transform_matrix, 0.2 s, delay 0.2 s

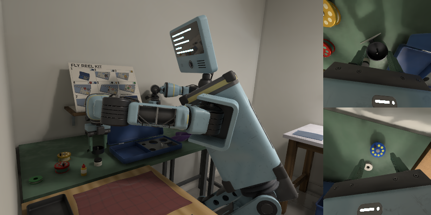R 574 -376 99, -1 -1 -100, -9 -100 1, 73. L 599 241 54, 0 1 -100, -48 -88 -1, 59. Base. Camera -18 959 432, 36 -91 -18, -92 -38 5
right matrix: 0.996 -0.087 -0.007 0.574 -0.087 -0.996 -0.005 -0.376 -0.007 0.006 -1.000 0.099; gripper: 0.073
left matrix: 0.876 -0.482 0.004 0.599 -0.482 -0.876 0.009 0.241 0.000 -0.010 -1.000 0.054; gripper: 0.059
base: 0.000 0.000 0.000

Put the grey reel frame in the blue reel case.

right matrix: 0.996 -0.087 -0.007 0.574 -0.087 -0.996 -0.006 -0.376 -0.006 0.006 -1.000 0.099
left matrix: 0.851 -0.525 0.007 0.517 -0.525 -0.851 0.001 0.196 0.005 -0.005 -1.000 0.094; gripper: 0.053
